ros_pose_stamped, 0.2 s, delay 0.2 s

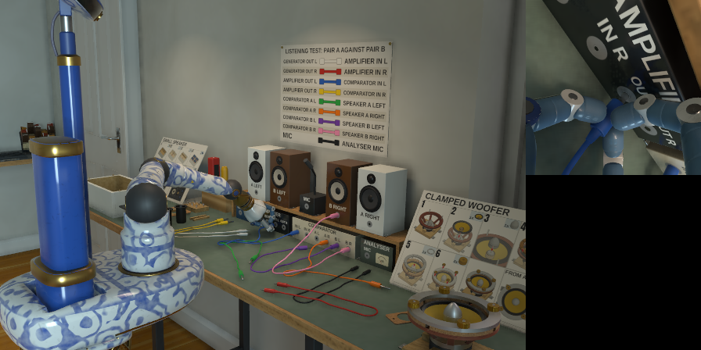R 737 287 31, 74 0 -67, 33 -87 37, 9, tips 0 -15 132, 6 3 128, -14 8 133. Base. Camera -591 -1249 642, 63 75 -20, 77 -64 0
pose: {position: {x: 0.7367, y: 0.2867, z: 0.0313}, orientation: {x: 0.884, y: 0.230, z: 0.392, w: 0.104}}
gripper: {position: 0.0092}
thumb: {thumb_x: 0.0000, thumb_y: -0.0152, thumb_z: 0.1324}
index: {index_x: 0.0063, index_y: 0.0033, index_z: 0.1281}
middle: {middle_x: -0.0135, middle_y: 0.0075, middle_z: 0.1327}
base: {forward: 0.0000, left: 0.0000, turn_left: 0.000}

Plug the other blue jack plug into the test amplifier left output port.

pose: {position: {x: 0.7361, y: 0.2861, z: 0.0310}, orientation: {x: 0.885, y: 0.230, z: 0.392, w: 0.104}}
gripper: {position: 0.0075}
thumb: {thumb_x: 0.0000, thumb_y: -0.0161, thumb_z: 0.1324}
index: {index_x: 0.0063, index_y: 0.0040, index_z: 0.1279}
middle: {middle_x: -0.0143, middle_y: 0.0077, middle_z: 0.1327}
base: {forward: -0.0001, left: 0.0000, turn_left: 0.000}
